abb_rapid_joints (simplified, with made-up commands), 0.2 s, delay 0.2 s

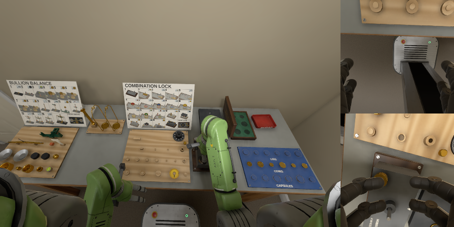R joints -9 -32 56 91 117 151 110, 385 -150 105, 2 1 -100, 96 27 2, 33, tips 19 -24 130, 18 24 130, -18 24 131, -18 -24 131. L joints -5 -65 40 135 125 142 -140, 189 187 121, 0 0 -100, 0 -100 0, 126, tips 18 74 147, 18 -74 147, -18 -74 147, -18 74 147. Torso joints 785. Base. Camera 105 2 794, 61 1 -79, 2 -100 0
T_ROB_R: MoveAbsJ [-8.7,-32.0,56.1,90.9,117.1,151.5,109.9], v10, fine, tool0;
T_ROB_R: g_MoveTo 32.7;
T_ROB_R: Set_thumb [18.6,-24.2,130.4];
T_ROB_R: Set_index [18.4,24.4,130.4];
T_ROB_R: Set_middle [-18.4,24.3,130.7];
T_ROB_R: Set_ring [-18.4,-24.2,130.5];
T_ROB_L: MoveAbsJ [-5.4,-64.8,39.8,135.0,124.6,142.0,-140.0], v10, fine, tool0;
T_ROB_L: g_MoveTo 126.1;
T_ROB_L: Set_thumb [18.4,74.0,146.6];
T_ROB_L: Set_index [18.4,-74.1,146.5];
T_ROB_L: Set_middle [-18.4,-74.1,146.5];
T_ROB_L: Set_ring [-18.4,74.1,146.5];
Set_torso [784.9];
Set_base [0.0,0.0,0.0];

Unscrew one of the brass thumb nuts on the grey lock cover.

T_ROB_R: MoveAbsJ [-5.7,-38.0,57.7,96.4,112.1,156.9,117.1], v150, fine, tool0;
T_ROB_R: Set_thumb [18.5,-24.4,130.4];
T_ROB_R: Set_index [18.4,24.5,130.3];
T_ROB_R: Set_middle [-18.4,24.4,130.7];
T_ROB_R: Set_ring [-18.4,-24.2,130.4];
T_ROB_L: MoveAbsJ [-5.5,-64.9,39.9,134.9,124.5,142.1,-140.0], v10, fine, tool0;
Set_base [-0.2,-0.1,0.0];
